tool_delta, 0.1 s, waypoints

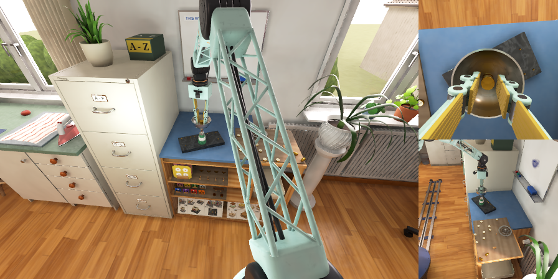R -51 604 978, 0 100 0, -95 0 30, 34. Base. Camera 817, 0 62 79, 100 0 0

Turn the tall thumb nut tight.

R500500500500500459501 B500500501
